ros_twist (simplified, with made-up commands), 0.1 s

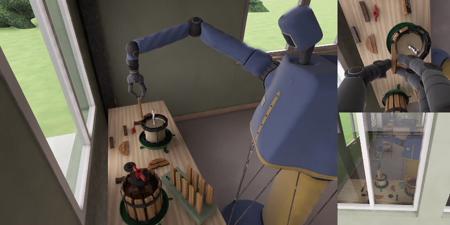R 922 -279 463, -3 0 -100, -98 -17 4, 6, tips 0 -14 176, 15 14 178, -15 14 177. Base. Camera 471 882 1095, 17 -83 -54, -98 -18 -4

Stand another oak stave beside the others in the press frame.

twist: {linear: {x: 0.006, y: 0.000, z: -0.092}, angular: {x: 0.00, y: 0.00, z: 0.00}}
gripper: {position: 0.000}
thumb: {thumb_x: 0.000, thumb_y: 0.000, thumb_z: 0.000}
index: {index_x: 0.000, index_y: 0.000, index_z: 0.000}
middle: {middle_x: 0.000, middle_y: 0.000, middle_z: 0.000}
cmd_vel: {linear: {x: 0.000, y: 0.000}, angular: {z: 0.00}}
